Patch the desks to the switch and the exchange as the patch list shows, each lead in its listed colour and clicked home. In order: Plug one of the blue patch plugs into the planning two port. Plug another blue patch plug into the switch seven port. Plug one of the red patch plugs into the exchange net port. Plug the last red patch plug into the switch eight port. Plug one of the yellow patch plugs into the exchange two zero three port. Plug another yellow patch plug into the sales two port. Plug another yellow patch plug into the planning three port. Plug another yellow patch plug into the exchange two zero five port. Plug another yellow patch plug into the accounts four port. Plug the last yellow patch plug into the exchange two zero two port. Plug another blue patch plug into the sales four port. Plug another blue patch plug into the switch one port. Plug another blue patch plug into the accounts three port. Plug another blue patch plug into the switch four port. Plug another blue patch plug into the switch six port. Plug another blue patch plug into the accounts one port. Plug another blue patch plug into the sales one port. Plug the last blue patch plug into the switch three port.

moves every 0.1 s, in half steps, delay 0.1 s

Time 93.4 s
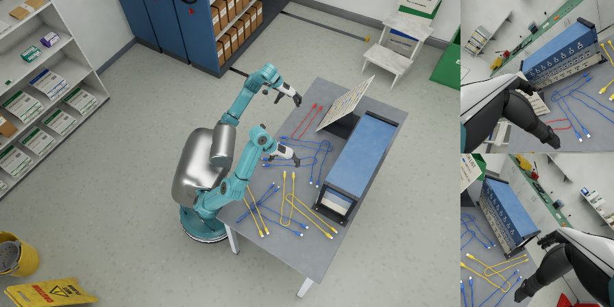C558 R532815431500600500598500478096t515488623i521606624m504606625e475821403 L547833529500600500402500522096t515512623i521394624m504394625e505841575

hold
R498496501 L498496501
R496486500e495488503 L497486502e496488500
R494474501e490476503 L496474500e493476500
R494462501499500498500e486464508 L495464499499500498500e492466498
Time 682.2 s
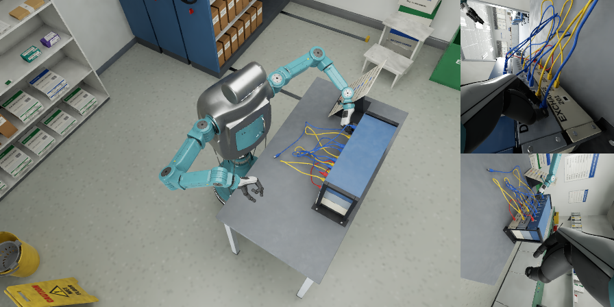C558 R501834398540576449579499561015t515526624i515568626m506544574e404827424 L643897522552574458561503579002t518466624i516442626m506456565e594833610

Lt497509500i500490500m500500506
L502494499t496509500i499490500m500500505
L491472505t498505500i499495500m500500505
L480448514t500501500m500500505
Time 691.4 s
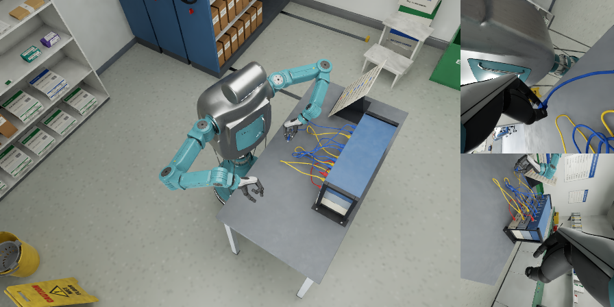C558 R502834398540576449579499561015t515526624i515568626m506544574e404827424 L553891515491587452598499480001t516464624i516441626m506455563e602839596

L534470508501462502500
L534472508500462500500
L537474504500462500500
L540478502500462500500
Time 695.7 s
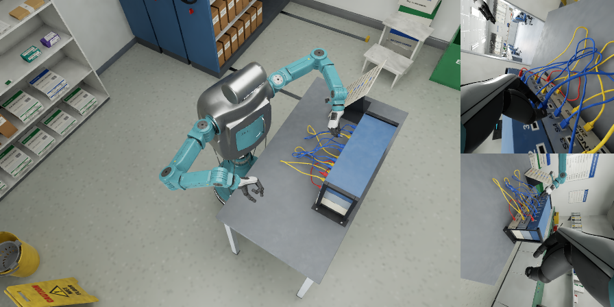C558 R502834398540576449579499561015t515526624i515568626m506544574e404827424 L613874507541587473557499582001t516464624i516441626m506455563e595829609

L472474539517506477500t502480492i503521491
L482474533524506473500t502477491i503524490
L486478529526506473500t503475489i505526488
L489480525526506476500t503472487i505528486
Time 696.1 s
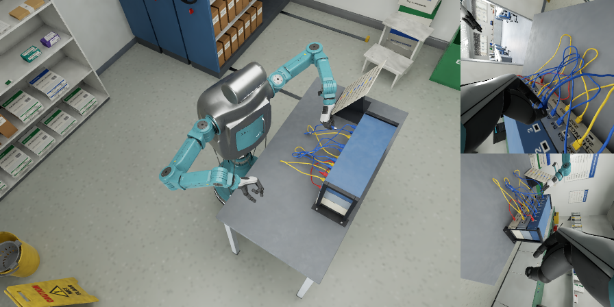C558 R502834398540576449579499561015t515526624i515568626m506544574e404827424 L608868515555582482559478578000t516463624i517442626m506455563e593827611

L490482522526504476500t503475489i503526488
L492484518525504479500t503479492i503522491
L494488513523504484500t503477490i503525489
L496492509521504488500t503478491i505523490
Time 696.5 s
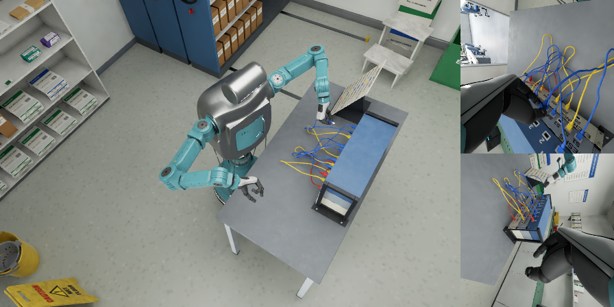C558 R502834398540576449579499561015t515526624i515568626m506544574e404827424 L606864520567574494556455570000t516463624i516441626m506455562e597830606

L496496505517502490500t502486495i503516494m500500499
Lt501488496i502514495
L498500501503500498500
Lm500500501
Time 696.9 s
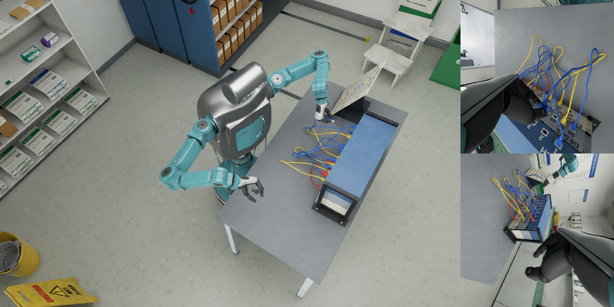C558 R502834398540576449579499561015t515526624i515568626m506544574e404827424 L605863521571570500554446564001t516464624i516441626m506455562e600832602

hold
hold
hold
hold
hold
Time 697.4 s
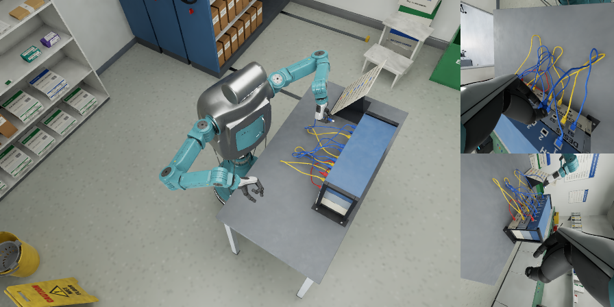C558 R502834398540576449579499561015t515526624i515568626m506544574e404827424 L605863521571570500554446564001t516464624i516441626m506455563e600832602

B499493500
B498480500
B496466500
B494454501
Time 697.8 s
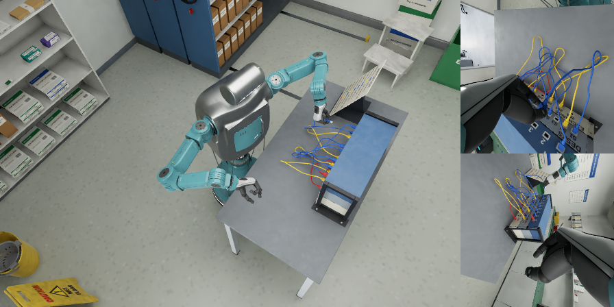C558 R495834395540576449579499561015t515526624i515568626m506544574e397827420 L599863518571571500554446564001t516464624i516441626m506455563e593832598

B493446501
B493443501
B493444501
B493448501
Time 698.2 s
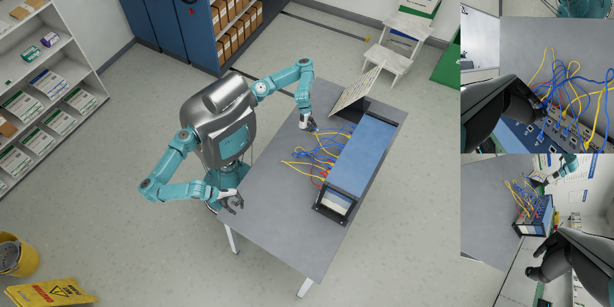C558 R474834382540576449579499561015t515526624i515568626m506544574e376827407 L577863505571570500554446564001t516464624i516441626m506455563e572832585

L503500501 B494456500
B496468500
B498483500
hold
